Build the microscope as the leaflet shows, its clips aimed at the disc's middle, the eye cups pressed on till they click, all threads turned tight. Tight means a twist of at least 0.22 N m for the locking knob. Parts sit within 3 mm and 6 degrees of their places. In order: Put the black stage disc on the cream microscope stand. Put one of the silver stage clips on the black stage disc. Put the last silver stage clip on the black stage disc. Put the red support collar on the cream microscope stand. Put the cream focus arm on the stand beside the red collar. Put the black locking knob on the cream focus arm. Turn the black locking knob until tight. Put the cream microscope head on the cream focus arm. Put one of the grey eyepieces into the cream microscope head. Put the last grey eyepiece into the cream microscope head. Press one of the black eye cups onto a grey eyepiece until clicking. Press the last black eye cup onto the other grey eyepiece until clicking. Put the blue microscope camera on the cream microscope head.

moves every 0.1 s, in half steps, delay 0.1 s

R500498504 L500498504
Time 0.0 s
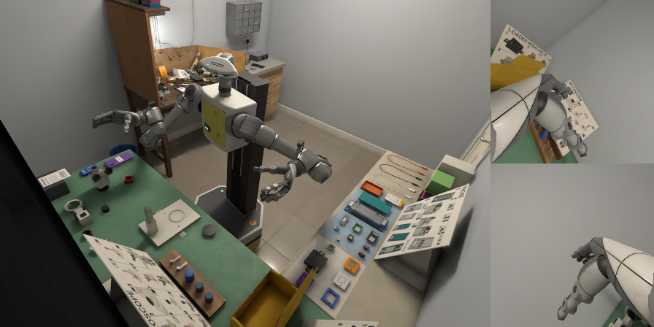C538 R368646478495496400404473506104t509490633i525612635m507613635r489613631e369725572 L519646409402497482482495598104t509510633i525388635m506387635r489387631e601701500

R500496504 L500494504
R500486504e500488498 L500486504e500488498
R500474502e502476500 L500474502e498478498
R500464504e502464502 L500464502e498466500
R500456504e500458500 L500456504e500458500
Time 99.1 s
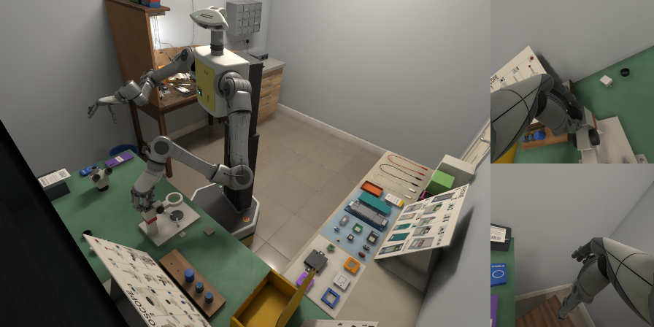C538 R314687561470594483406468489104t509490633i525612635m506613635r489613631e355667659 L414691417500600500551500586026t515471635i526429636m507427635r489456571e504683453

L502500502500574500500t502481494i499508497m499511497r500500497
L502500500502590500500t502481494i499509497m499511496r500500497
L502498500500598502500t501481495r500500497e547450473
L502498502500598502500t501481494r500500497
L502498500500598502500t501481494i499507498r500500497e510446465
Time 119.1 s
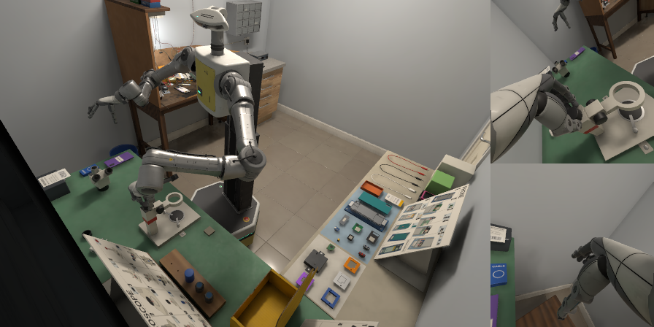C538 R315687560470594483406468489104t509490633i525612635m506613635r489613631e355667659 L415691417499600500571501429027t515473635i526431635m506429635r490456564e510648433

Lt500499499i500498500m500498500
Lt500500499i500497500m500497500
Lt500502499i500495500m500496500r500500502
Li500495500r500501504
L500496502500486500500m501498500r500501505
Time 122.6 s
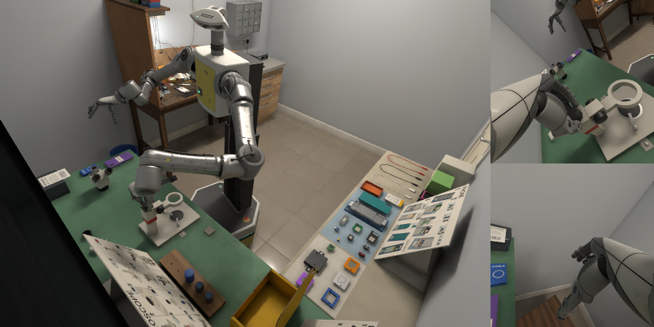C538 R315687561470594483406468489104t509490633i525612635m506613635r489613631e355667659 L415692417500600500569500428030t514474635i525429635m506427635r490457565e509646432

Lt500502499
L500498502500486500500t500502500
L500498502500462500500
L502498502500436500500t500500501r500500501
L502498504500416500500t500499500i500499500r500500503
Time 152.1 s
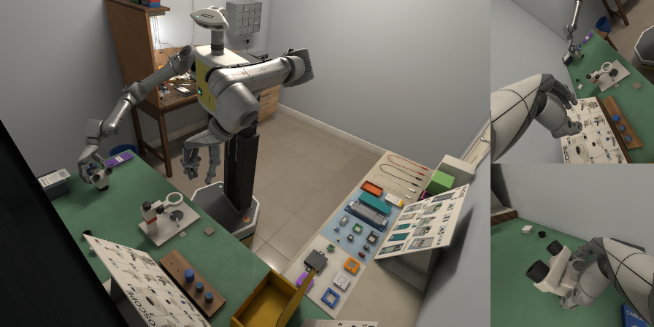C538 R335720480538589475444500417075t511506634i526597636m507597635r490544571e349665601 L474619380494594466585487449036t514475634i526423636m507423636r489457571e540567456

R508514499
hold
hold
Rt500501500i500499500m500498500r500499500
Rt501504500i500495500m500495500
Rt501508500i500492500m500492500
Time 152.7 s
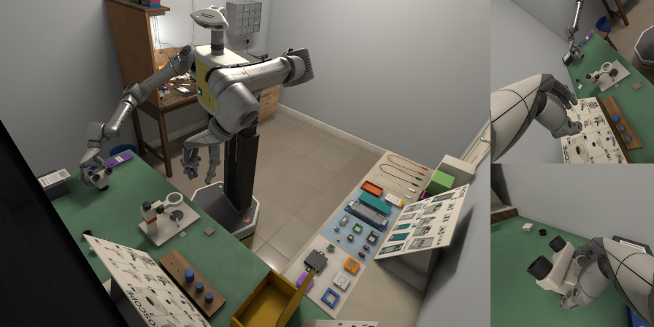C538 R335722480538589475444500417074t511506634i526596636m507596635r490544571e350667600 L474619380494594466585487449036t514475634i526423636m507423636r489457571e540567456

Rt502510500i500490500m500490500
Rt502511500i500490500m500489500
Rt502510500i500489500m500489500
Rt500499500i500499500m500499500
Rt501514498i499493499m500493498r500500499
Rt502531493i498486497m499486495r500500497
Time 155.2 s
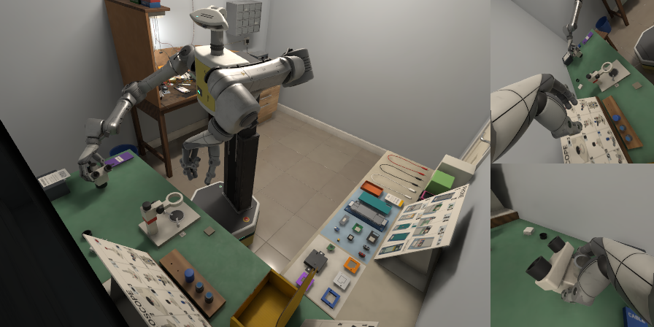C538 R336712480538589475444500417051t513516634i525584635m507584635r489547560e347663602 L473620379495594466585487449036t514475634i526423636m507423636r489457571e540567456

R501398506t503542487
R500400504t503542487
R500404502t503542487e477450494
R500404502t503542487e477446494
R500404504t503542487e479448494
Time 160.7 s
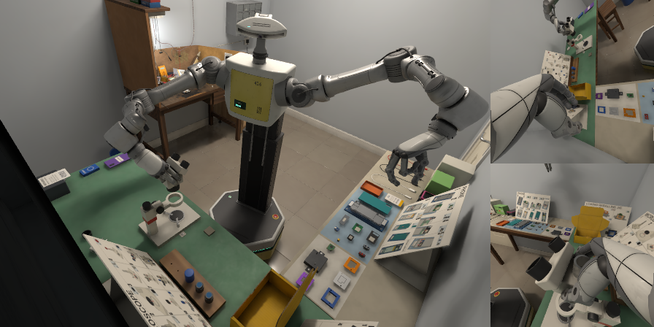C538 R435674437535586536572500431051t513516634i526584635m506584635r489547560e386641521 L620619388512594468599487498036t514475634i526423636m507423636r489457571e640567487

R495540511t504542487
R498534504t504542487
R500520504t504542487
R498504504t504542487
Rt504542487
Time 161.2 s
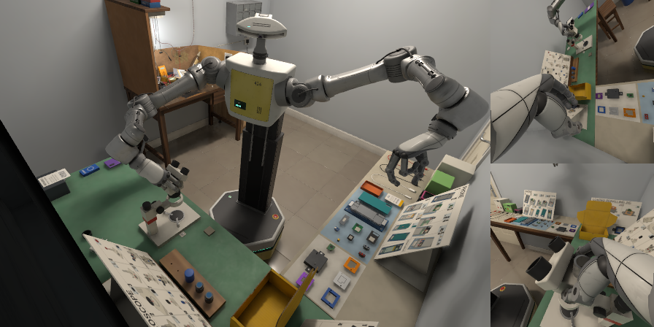C538 R435683438535586538574500433051t513516634i526584635m506584635r489547560e387645521 L620619388512594468599487498036t514475634i526423636m507423636r489457571e640567487

R498494504t504542487
Rt504542487
Rt504542487
Rt504542487
Rt503542487
Rt503542487
R500498502498498502500t503542487
R500502502498498504500t503542487
R502504502498500504500t503542487e503496494
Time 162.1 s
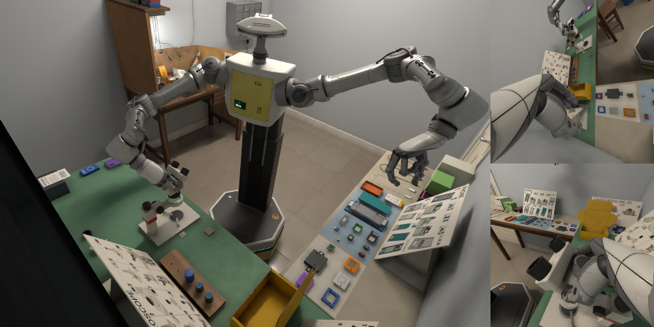C538 R435684438533586538575501433051t513516634i526584635m506584635r489547560e387645521 L620619388512594468599487498036t514475634i526423636m507423636r489457571e640567487

R500502500496500504500t503542487e502496496
R500502500t503542487e504498496
R500504502t503542487e506502495
R500506504t503542487m500479494e506504495
R498506504t503542487e506504495
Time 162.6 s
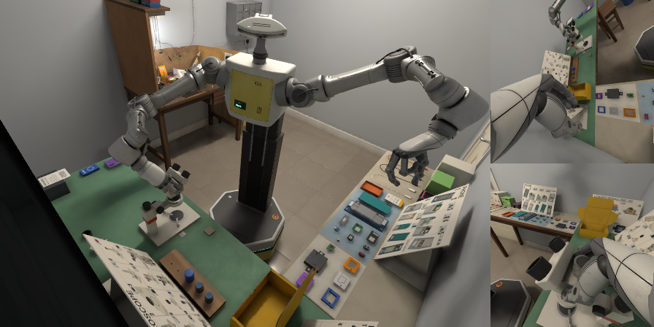C538 R435687438531588537575501433051t513516634i526584635m507584635r489547560e387646521 L620619388512594468599487498036t514475634i526423636m507423636r489457571e640567487

R498504504t503542487e506504495
R498504502t503542487e506502497
R498506502t503542487
R500506502t503542487
R500504504t503542487
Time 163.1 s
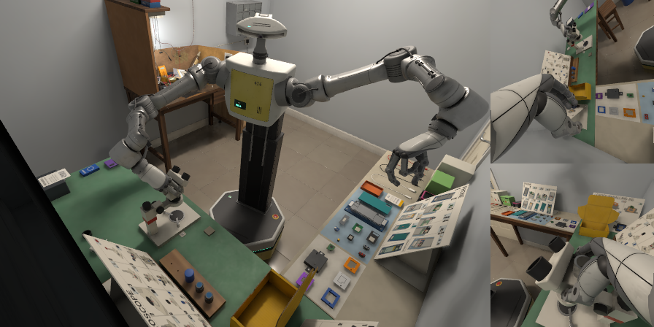C538 R435690438531588537575501433051t513516634i526584635m507584635r489547560e388647521 L620619388512594468599487498036t514475634i526423636m507423636r489457571e640567487

R498504504t503542487
R498504502t503542487
R500504502t503542487
R500504502t503542487
R500504502t503542487
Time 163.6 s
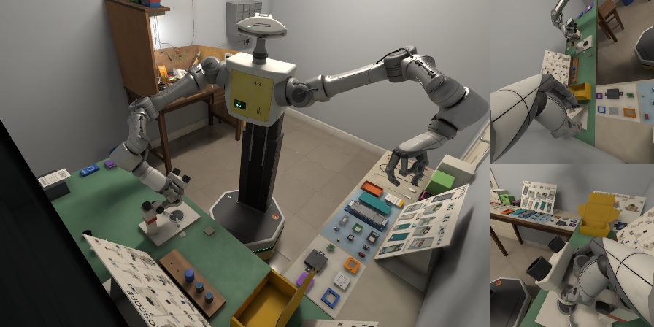C538 R435693438531588537574501433051t513516634i526584635m507584635r489547560e389649522 L620619388512594468599487498036t514475634i526423636m507423636r489457571e640567487

R498504504t503542487
R498504504t503542487
R498504502t503542487
R500504502t503542487
Rt503542487
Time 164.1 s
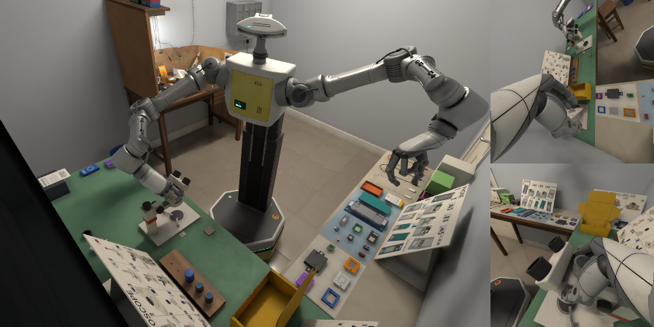C538 R435696438531588537575501433051t513516634i526584635m507584635r489547560e389650522 L620619388512594468599487498036t514475634i526423636m507423636r489457571e640567487

R498496504t503542487
Rt503542487
Rt503542487
Rt503542487
R498496502500502500500t503542487
R498500504t502536491i498481497m499482495
Rt500516498i499492499m500492499
Rt500499500i500501500m500500501
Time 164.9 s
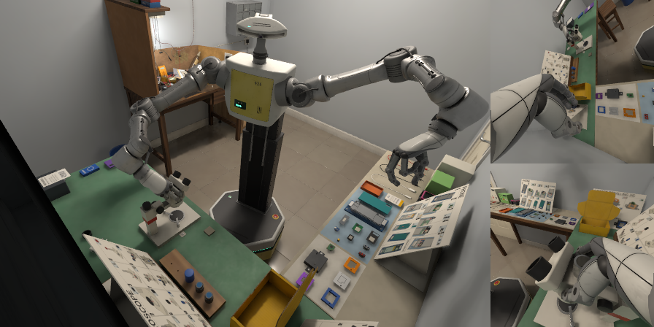C538 R435696438531588536574501433052t513516634i526584636m507584635r489547560e389650522 L620619388512594468599487498036t514475634i526423636m507423636r489457571e641567487

Rm500501500
Ri500501500
Rt500500499m500500499
Rt500498500i500502500m500502500
Rt499494500i500506500m500505500r500499502
Rt499493500i499510500m500510500r500498506
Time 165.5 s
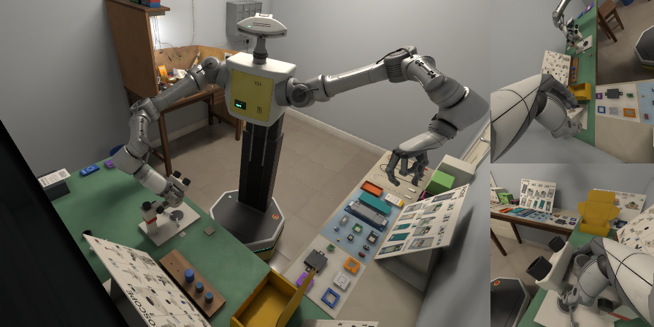C538 R435697438532588536574501433058t512513634i526587636m507588636r489547560e389650522 L620619388512594468599487498036t514475634i526423636m507423636r489457571e641567487

Ri500508500m500508500r501497507
Rt500498500i500502500m499503500r501498507
Ri500498500m499498500r500499505
Rt500501500
Rr500500502
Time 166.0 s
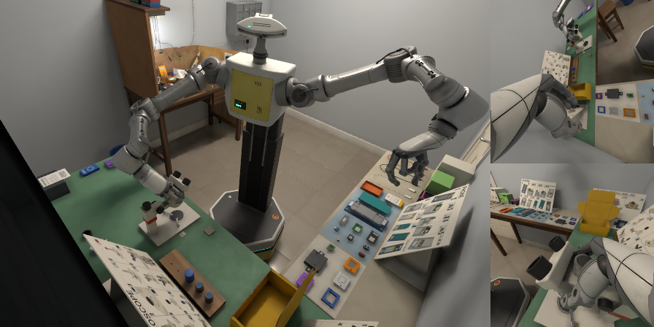C538 R435697438532588536574501433071t511507634i526594636m507594636r489543570e389650522 L620619388512594468599487498036t514475634i526423636m507423636r489457571e641567487

hold
hold
R493480495 L478512498500498502500t500502500i500498500m500498500
R487458487 L455528491m500497500
R482442480 L440540486498496504500
R480432480 L434544485499496506500
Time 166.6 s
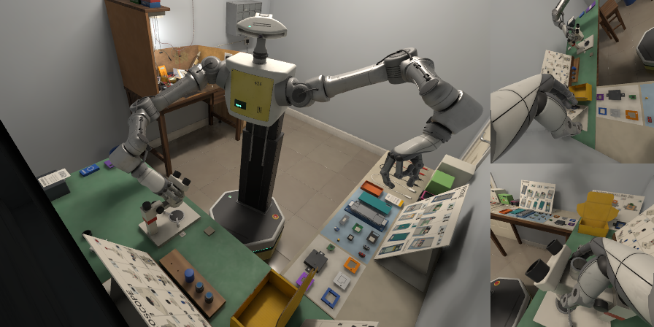C538 R433691436532588536574501433070t512508634i526594636m506594636r489543571e389646519 L614624386512594468599488499039t514477634i526422636m507421636r489457571e641570484

R485414488 L422552484499494506500
R488400497498502502500e487444493 L411558481499494506500
R468404518489504511500 L407562480499494506500
R442420539478506520500 L407564478499494508500
R416452555469508530500 L403562476497494508500
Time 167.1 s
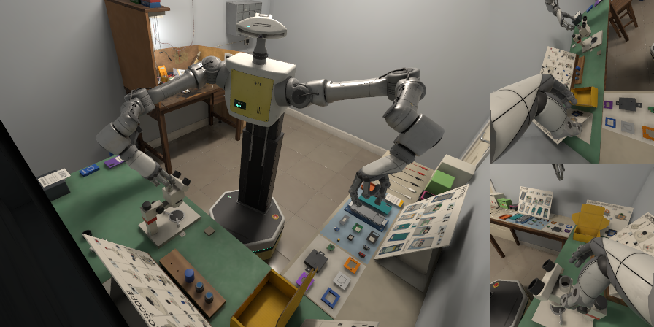C538 R426668435527591530572502431070t512508634i526594636m506594636r489543571e382633524 L592640380509595470600492505040t514477634i526421636m507420636r489457571e645592473

R400484563463510532500 L401560477497494508500
R394504566461510532500 L399562477497494506500
R394510566463510532500 L401564477497494506500
R396520566465510528500e467500622 L403564476499494508500
R400528563467508526500e477500621 L405566474499494508500
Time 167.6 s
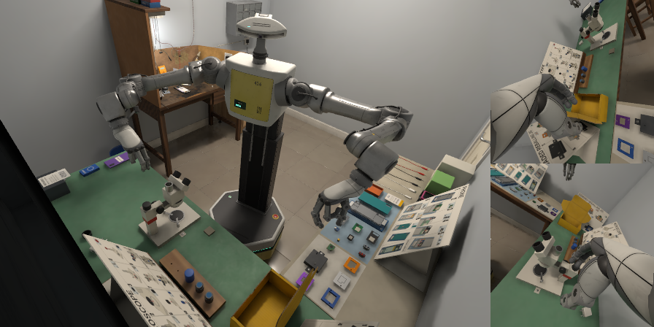C538 R398666450498600496565498424069t512508634i526594636m506594636r489543571e368632559 L565658373504595470599499511040t514477634i526421636m507420636r489457571e638618458

R406536559472506521500 L405566474499494506500
R413538552476506519500 L403566476499494506500
R432532540481504514500 L403566476499494506500
R455522529487504509500 L403564474497494506500
R478512517 L405564474497494506500
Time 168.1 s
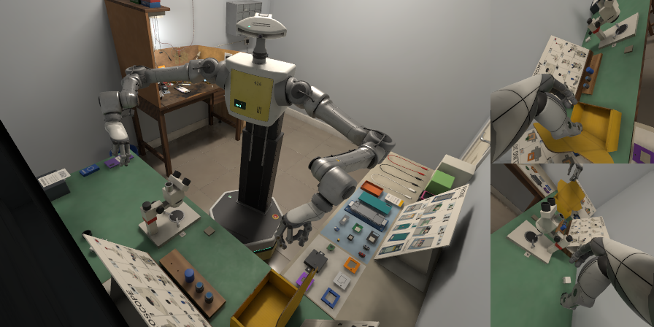C538 R375675463480595474562491422069t512508634i526594636m506594636r489543571e366632582 L539676366501596471599504517040t514477634i526421636m507420636r489457571e621637446

L407566474499494508500
L407566474499492508500
L405566474499492506500
L405564476499494506500
L405564476499494506500
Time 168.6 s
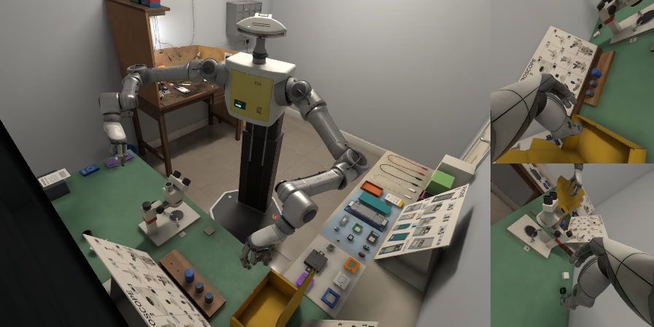C538 R373676464479594473561491421069t512508634i526594636m506594636r489543571e367632583 L513694359496596472597510523040t514477634i526421636m507420636r489457571e599653439

L407564476499494506500
L409564476499494506500
L419556479496494504500
L432546483496494504500
L444538486498496504500
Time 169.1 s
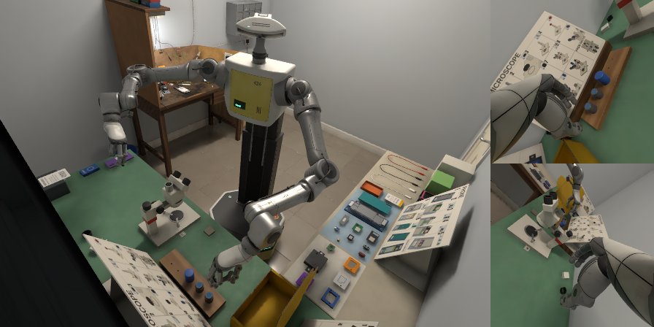C538 R373676464479594473561491421069t512508634i526594636m506594636r489543571e367632583 L489711352493596472595515528040t514477634i526421636m507420636r489457571e574661437

L457528489498496502500
L475518495498498502500
L488508497
hold
L500500502
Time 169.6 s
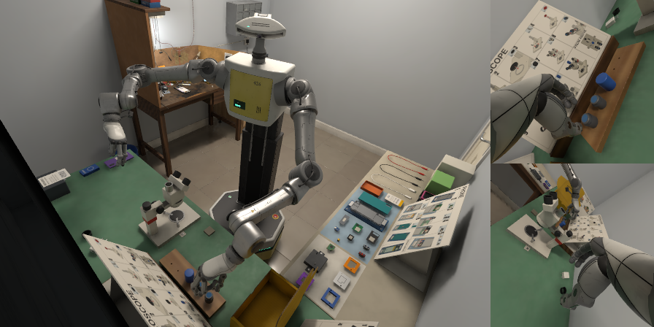C538 R373676464479594473561491421069t512508634i526594636m506594636r489543571e367632584 L480717350491596472594517530040t514477634i526421636m507420636r489457571e564662437

L502500502
hold
hold
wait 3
R504498500 L506498501
L508498499
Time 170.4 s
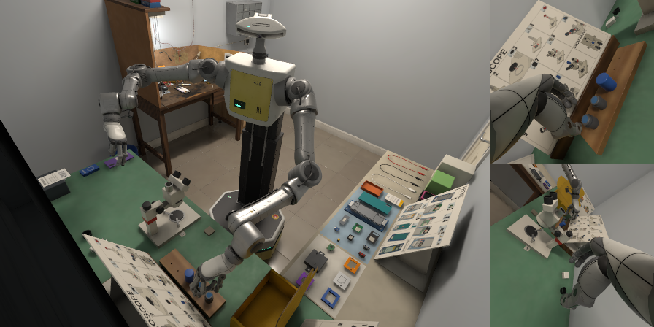C538 R373676464479594473561491421069t512508634i526594636m506594636r489543571e367632583 L480717350491596472594517530040t514477634i526421636m507420636r489457571e564662437

R504498500
L504496502
hold
hold
L502516504500498500500
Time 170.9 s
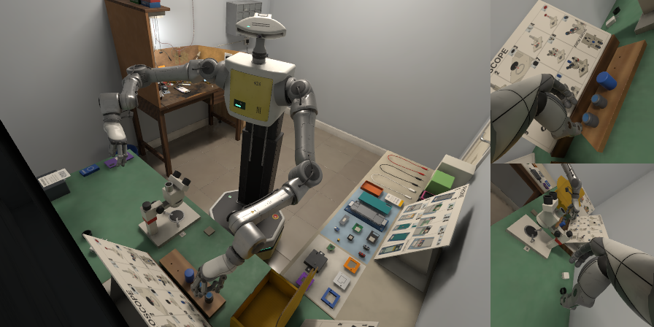C538 R373676463479594473561491421069t512508634i526594636m506594636r489543571e367633583 L481717349491596472594517530040t514477634i526421636m507420636r489457571e565662437

L501532506
L501536506
L502530504
L502530504
L502528502
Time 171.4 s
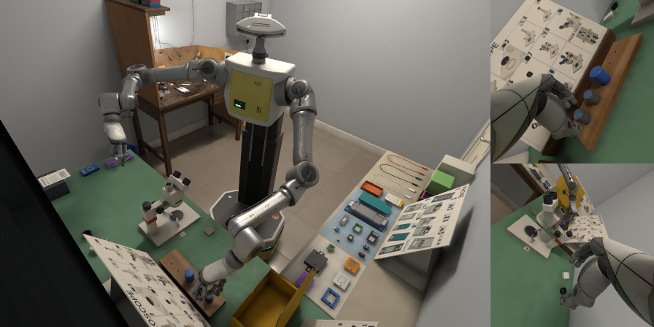C538 R373676463479594473561491421069t512508634i526594636m506594636r489543571e367633583 L481725350492596472594517531040t514477634i526421636m507420636r489457571e562665439

L502514502
hold
L502498504
Lt500497500i500503500m500502500
Lt501494500i500507500m500506500
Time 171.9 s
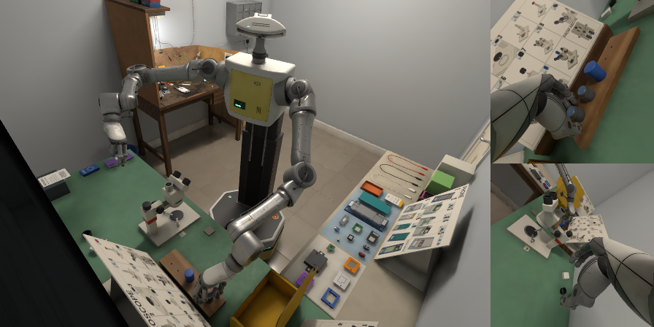C538 R373676463479594473561491421069t512508634i526594636m506594636r489543571e367633583 L481728350492596472594517531039t514477634i526422636m507421636r489457571e560665439

Lt502491500i500510500m500509500
Lm500511500
Li500506500m500506500
Lt500499499i500504499m500501499
Lt501489497i499507498m499504498r500500499
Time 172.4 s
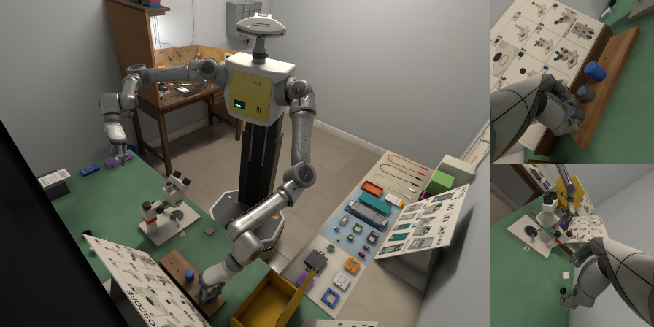C538 R373676464479594473561491421069t512508634i526594636m506594636r489543571e367633583 L481728350492596472594517531025t515472635i526431636m507430636r489457571e560665439

Lt502478493i498511496m499509496r500500497
Lt503472490i498514495m499511495
Lt503473491r500500497
Lt502474491i497515495m500510496r500500497
Lt502474491r500500497
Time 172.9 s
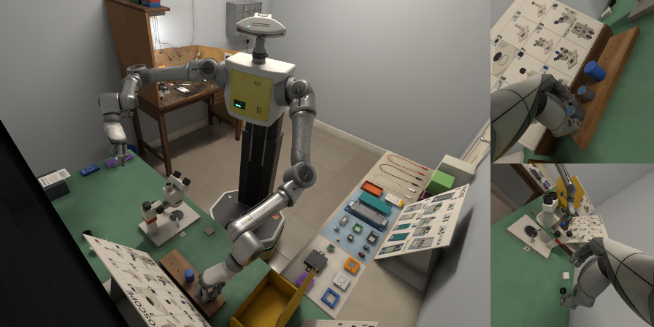C538 R373676463479594473561491421069t512508634i526594636m506594636r489543571e367633583 L481728350492596472594517531021t515469634i527431636m506432635r489457567e560665439

Lt502474491r500500497
L502494502t502474491r500499497
L502476504t502474491r500499497
L501454506t502474491
L500436516500498502500t502474491r500499498
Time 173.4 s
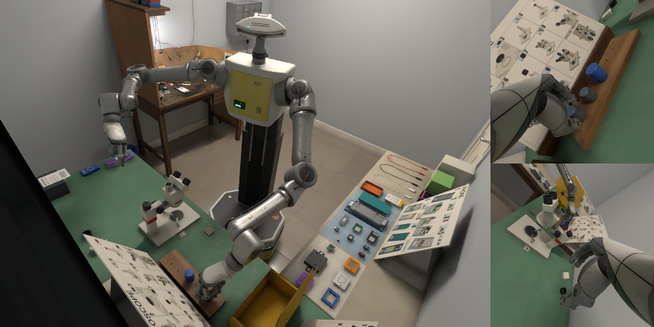C538 R373676463479594473561491421069t512508634i526594636m506594636r489543571e367633583 L481724350492596472594517531022t515469634i526431636m507432635r489456562e563664438

L495422531500498504500t502474491
L490416553501496508500t502474491r500499499
L483410570501494510500t502474491r500498499e547508507
L482410578503492510500t502474491
L481408581503492510500t502474491
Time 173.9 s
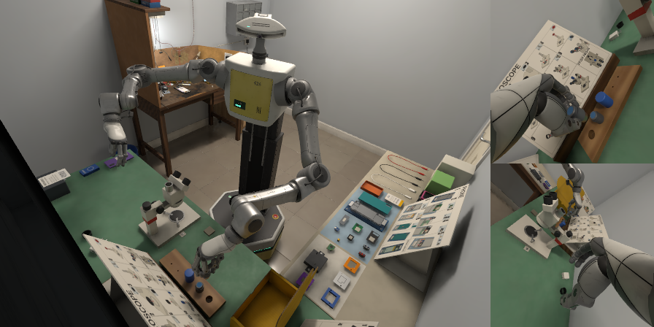C538 R373676464479594473561491421069t512508634i526594636m506594636r489543571e367633583 L477701365487595472591523535022t515469634i526431636m507432635r489453560e576666440

L479410583503492510500t502474491
L479412583501492508500t502474491
L477416587499492510500t502474491
L476424593497490510500t502474491
L475434601495488513500t502474492
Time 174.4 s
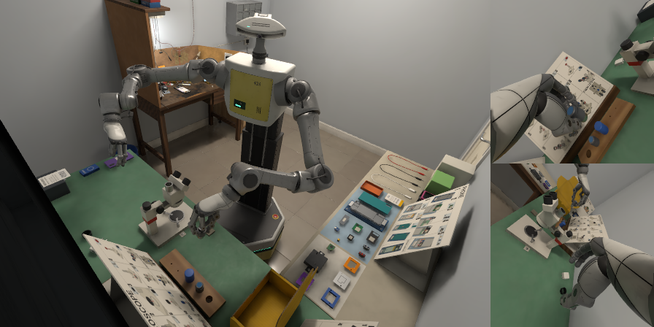C538 R373676463479594473561491421069t512508634i526594636m506594636r489543571e367633583 L471680385481593470586530542022t515469634i526431636m507432635r489453560e579669442

L471442608491486513500t502474492
L470454612487484513500t502474492
L468462616486484516500t501474491
L469474620484482518500t501474491
L469484622482482518500t501474491
